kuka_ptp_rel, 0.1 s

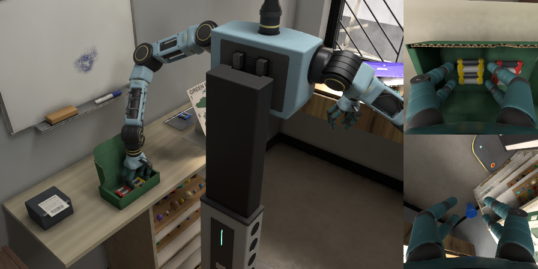R joints 36 50 -55 111 -115 83 94, 411 -165 1052, 0 21 -98, -72 68 15, 45, tips 19 -31 131, 19 31 131, -19 30 131, -19 -31 131. L joints -37 66 -96 89 -65 -47 148, -214 387 879, -1 0 -100, -100 2 1, 56, tips 19 36 131, 19 -36 131, -19 -36 131, -19 36 131. Torso joints 932. Base. Camera -970 -547 1865, 65 52 -55, 62 -78 0

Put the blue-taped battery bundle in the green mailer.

R: GRIP(45.2)
L: PTP_REL {A1 -0.33, A2 2.88, A3 0.06, A4 5.79, A5 1.59, A6 -1.45, A7 -3.29}
L: GRIP(56.5)
